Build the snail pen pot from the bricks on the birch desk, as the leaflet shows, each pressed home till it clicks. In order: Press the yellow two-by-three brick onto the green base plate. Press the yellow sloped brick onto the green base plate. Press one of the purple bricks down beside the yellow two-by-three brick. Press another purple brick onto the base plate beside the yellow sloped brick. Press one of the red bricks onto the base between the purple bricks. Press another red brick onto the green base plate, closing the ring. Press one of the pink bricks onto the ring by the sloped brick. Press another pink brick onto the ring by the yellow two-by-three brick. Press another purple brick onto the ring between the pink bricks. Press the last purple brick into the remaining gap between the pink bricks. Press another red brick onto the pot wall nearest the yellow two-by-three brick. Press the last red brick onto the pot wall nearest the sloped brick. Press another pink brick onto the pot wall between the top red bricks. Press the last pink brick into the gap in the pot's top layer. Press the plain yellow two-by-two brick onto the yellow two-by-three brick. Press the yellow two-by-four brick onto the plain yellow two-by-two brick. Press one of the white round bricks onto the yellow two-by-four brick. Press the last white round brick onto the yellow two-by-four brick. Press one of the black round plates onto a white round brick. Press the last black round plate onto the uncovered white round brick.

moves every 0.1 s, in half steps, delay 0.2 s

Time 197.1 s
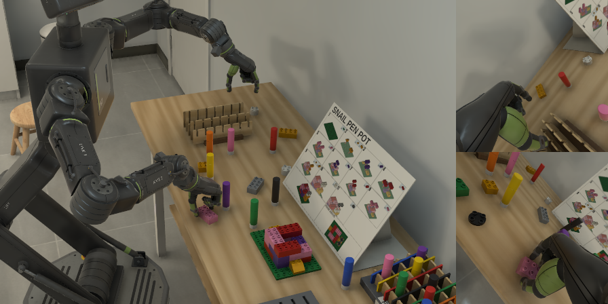C533 R487777609500600500578500562021t515522624i515573625m506543574r490540566l478539559e429710530 L517737720500600500400500506050t515497625i515408625m507456574r490459566l479461560e440695779

Rt500504500i500495500
Rt499500500i500499500
Rt500504499i500496499m500500499
Rt501509498i501491498m500500497r500500497l501500498
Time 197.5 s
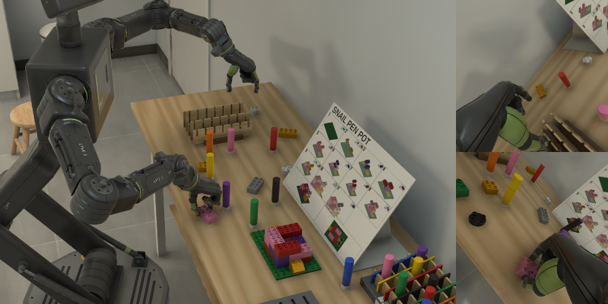C533 R487776610500600500578500562016t515525625i515569626m506543574r490540566l478539559e429710530 L517737720500600500400500506050t515497625i515408625m507456574r490459566l479461560e440695779

Rt501512497i501489497
Rm500500497r500500497l501500497
R498498499t501512497i501488497m500500497r500500497
R498494499m500500497l501500498e504492500
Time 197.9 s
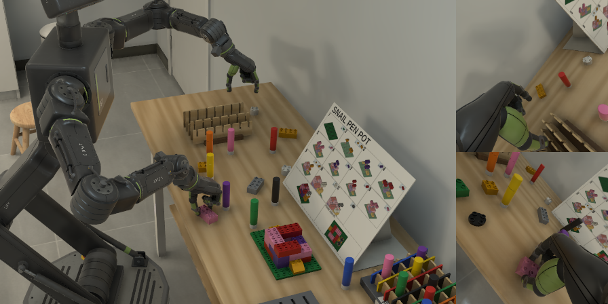C533 R487776610500600500578500562015t515526624i515568625m506543571r490540563l479539558e429710530 L517737720500600500400500506050t515497625i515408625m507456574r490459566l479461560e440695779

R498472499m500500497r500500497l500500498
R500446500m500500497l500500498
R505420498499502502500m500500497r500501497l500500498
R511402494
